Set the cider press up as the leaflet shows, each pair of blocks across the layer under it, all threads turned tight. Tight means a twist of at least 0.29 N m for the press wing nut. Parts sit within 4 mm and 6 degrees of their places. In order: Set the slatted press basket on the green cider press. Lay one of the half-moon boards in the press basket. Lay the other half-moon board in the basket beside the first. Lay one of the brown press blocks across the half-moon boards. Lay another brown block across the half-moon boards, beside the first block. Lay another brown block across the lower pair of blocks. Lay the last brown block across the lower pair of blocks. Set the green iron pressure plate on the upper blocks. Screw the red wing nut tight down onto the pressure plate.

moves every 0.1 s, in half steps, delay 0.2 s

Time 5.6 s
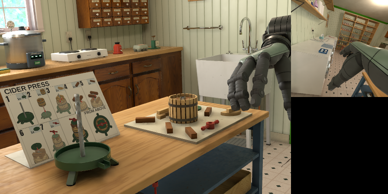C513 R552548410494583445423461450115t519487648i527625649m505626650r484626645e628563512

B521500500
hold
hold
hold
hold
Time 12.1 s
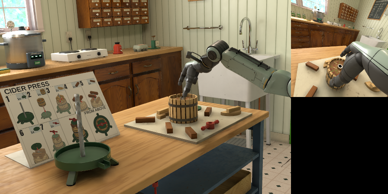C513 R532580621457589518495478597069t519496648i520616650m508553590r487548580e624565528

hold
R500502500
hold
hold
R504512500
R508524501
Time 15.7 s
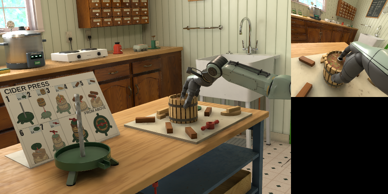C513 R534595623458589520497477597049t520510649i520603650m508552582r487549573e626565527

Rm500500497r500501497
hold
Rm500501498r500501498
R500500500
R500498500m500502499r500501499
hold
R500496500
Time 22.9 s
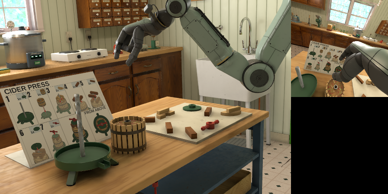C513 R473535548454588491441477578036t519518648i519594650m508552589r487548580e582553527

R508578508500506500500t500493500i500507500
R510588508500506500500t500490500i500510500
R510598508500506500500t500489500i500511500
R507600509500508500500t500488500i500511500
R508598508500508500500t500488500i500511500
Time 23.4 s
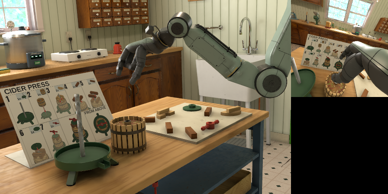C513 R475554549454588493444477580048t519510649i519602650m508552589r487548580e592558526

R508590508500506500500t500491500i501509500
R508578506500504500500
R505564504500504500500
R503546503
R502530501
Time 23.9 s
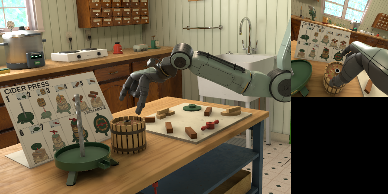C513 R477578551454589495448478583070t519496649i520617650m508552589r487548580e604562525

R502514501
hold
R500500500
hold
hold
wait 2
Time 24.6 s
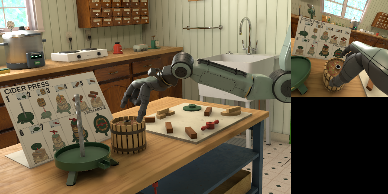C513 R477584552454589496449477583070t519496649i520617650m508552589r487548580e606562525

R501506503500496500500
R504514506500490500500
R505520509500484500500
R503520508500482500500
R502522505500480500500
R503524503500482500500
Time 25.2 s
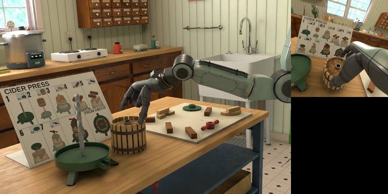C513 R478587553454589492443477579070t519496649i520617650m508552589r487548580e608563526

R501528503500486500500
R501530503500492500500
R502526501
R502520501
R500510500
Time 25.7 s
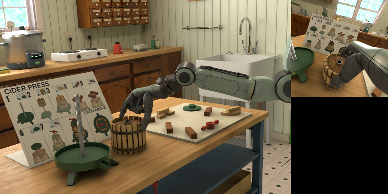C513 R478594553456589486432478570070t519496649i520617650m508552589r487548580e610563527

R500504500
hold
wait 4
R500502500
hold
hold
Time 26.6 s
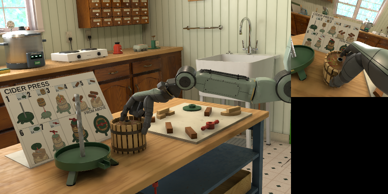C513 R478597553456589486432478570070t519496649i520617650m508552589r487548580e611563527

hold
R500502500t500504500i500495500
R501504498t500507500i500492500
R501504498t500510500i500490500
Rt500511500i500490500
Rt500511500i500489500
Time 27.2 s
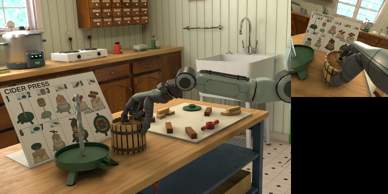C513 R478598553456589486432478570062t520501649i520610650m508552589r487548580e611563527

Rt500512500i500488500
Rt500505500i500494500
Rt501516500i501483500m500500497r500500497
Rt502527498i502472498m500500496r500500496
Rt502530497i503469497
Rt502532496i503468496m500500496r500500497
Ri502468496m500500496r500500497
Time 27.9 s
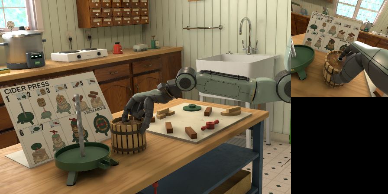C513 R478598553456589486432477570051t519509649i520604650m508553587r487548577e611563527

Rm500500496r500500497
Rm500500496r500501497
Rm500500496r500501497
R499502502498500499500
Rm500500497r500501497
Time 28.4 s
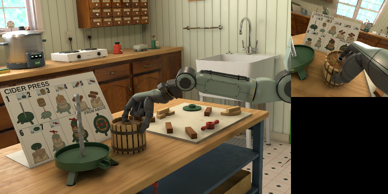C513 R478598553456589486432477570050t519509649i520604650m508553581r487549572e611563527

hold
Rm500501498r500501498
hold
R499500502m500501499r500501499
R499498502
R499496502
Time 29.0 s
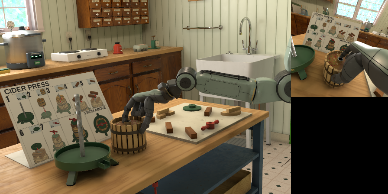C513 R478598553456589486432477570051t519509649i519603650m508554576r486551568e611563527

R499494502
R499492502
R497488501
R497486501
R499484502
R502482501
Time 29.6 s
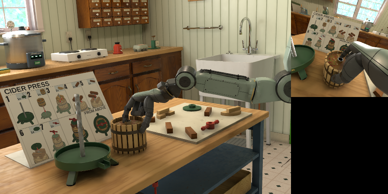C513 R478597553457589485432478570051t519508649i519602650m508554576r486551568e611563527

R502482501
R500484500
R500486500
R503482499
R504482500503500503500
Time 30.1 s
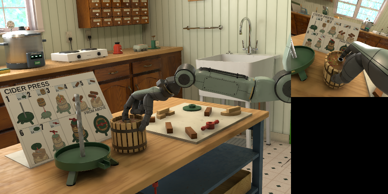C513 R478595553457589485432479570051t519508649i518602650m508554576r486551568e610563527

hold
hold
hold
R502488501t501533496
R502480501
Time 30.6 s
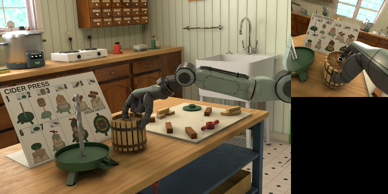C513 R478594553456589486432478570051t519508649i518602650m508554576r486551568e610563527

R504472502
R504468500
R503464499
R502460501
R502456501501502503500
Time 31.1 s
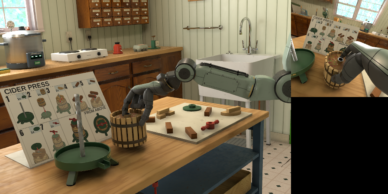C513 R478590553456589486432478570051t518508649i518602650m508554576r486551568e610563527

R503454499
R503452499
R504454500502502501500
R504454500
R503454499501502503500
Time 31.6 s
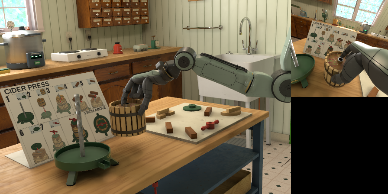C513 R478579553456589486433478571051t518508649i518602650m508554576r486551568e608563527

R502452501503502503500
R502452501
R503454499502502501500
R503452499
R503452499501502503500
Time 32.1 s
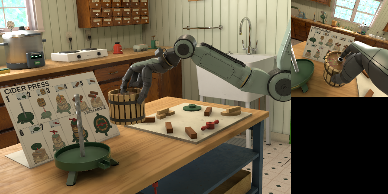C513 R478568553455589487435477572051t518508649i518602650m508554576r486551568e604562528

R503452499501504503500
R503454499
R501452498502502501500
R501454498502502501500
R500454496
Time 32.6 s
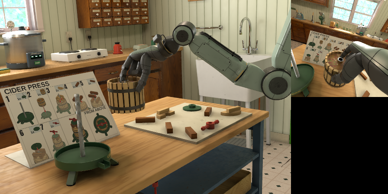C513 R478557553455588488437477574051t518508649i518602650m508554576r486551568e599560528

R499452493501502503500
R498454490502504501500
R495452487504504502500
R493454486
R489454485501502503500
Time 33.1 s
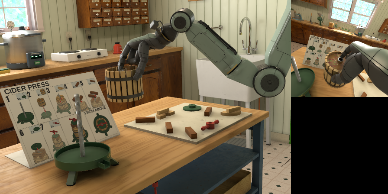C513 R477547551455589490439478576051t518508649i518602650m508554576r486551568e592558528

R487454479501504503500
R485454474502504501500
R480456470
R472456462502504501500
R468460456
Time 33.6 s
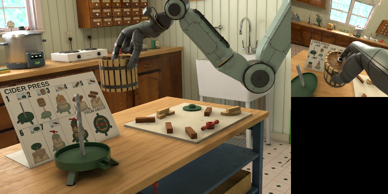C513 R472536546455589491441477577051t518508649i518602650m508554576r486551568e583554526

R464464450503504503500
R462470447503504503500
R461474444501504503500
R461480444501504503500
R461482444501504503500
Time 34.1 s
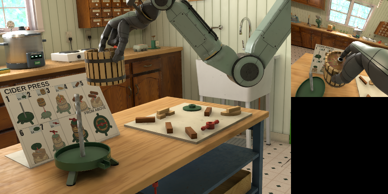C513 R461529533454589494444477580051t518508649i518602650m508554576r486551568e571546520

R462484447501504503500
R466486453504504502500
R470488457
R473488461501502503500
R476490464
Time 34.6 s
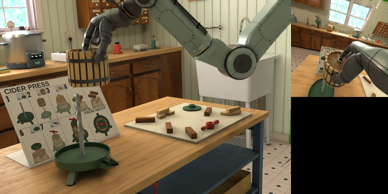C513 R449527519454589496447477582051t518509649i518602650m508554576r486551568e562539511

R479494467501502503500
R483498473
R487502479
R493504486
R499504493501502503500
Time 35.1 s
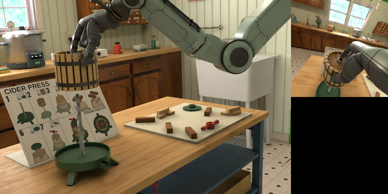C513 R442527510454589496449477583051t518508649i518602650m508554576r486551568e558533506

R503500499
R504498500
hold
hold
hold
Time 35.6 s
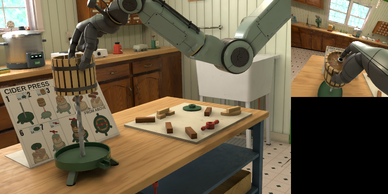C513 R441530508454589497450477583051t518508649i518602650m508554576r486551568e558533505

hold
hold
hold
R507490503
hold
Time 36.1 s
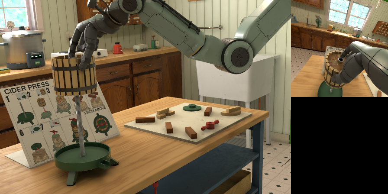C513 R441530508453588497450477583051t518508649i518602650m508554576r486551568e558533505

hold
R504490500
hold
hold
R503492499503500499500
